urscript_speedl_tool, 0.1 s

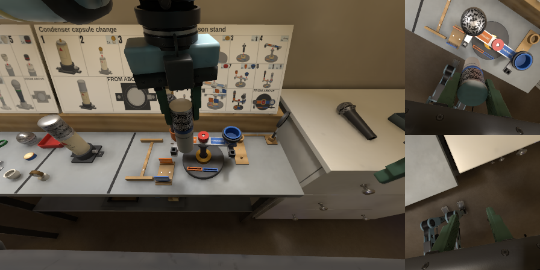R 382 250 108, 0 100 1, 99 0 -14, 48. L -39 169 200, -1 100 0, 96 1 27, 41. Base. Head 1 49. Camera 462, 0 75 66, 100 0 0

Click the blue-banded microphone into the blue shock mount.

speedl(in_tool([0.000, 0.000, 0.000, 0.00, 0.00, 0.00]), a=5) # right
rq_move(143) # right
speedl(in_tool([0.043, 0.267, 0.000, -0.04, -0.01, 0.45]), a=5) # left
rq_move(182) # left
set_base([0.000, 0.000, 0.00])
set_head([0.00, 0.00])
